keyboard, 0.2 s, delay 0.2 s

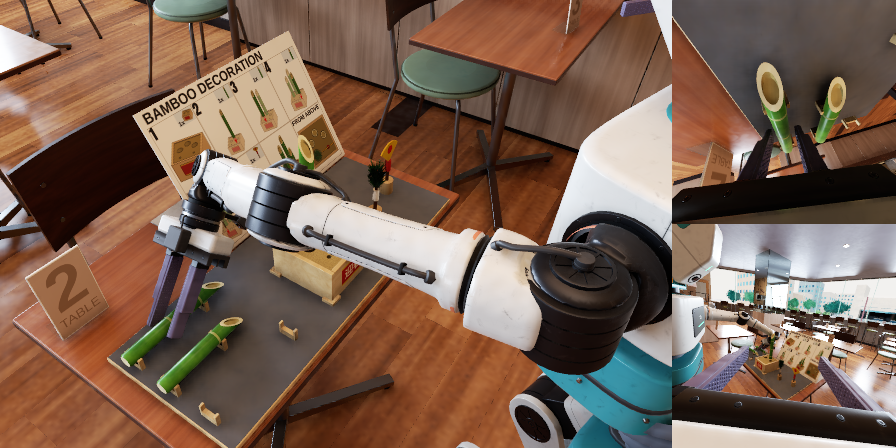R 531 380 919, -98 7 -19, -19 2 98, 128. L -273 725 559, -32 71 -63, 81 -15 -57, 40. Base. Camera 1464, 0 67 74, 100 0 0

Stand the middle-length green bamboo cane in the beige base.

L> x40
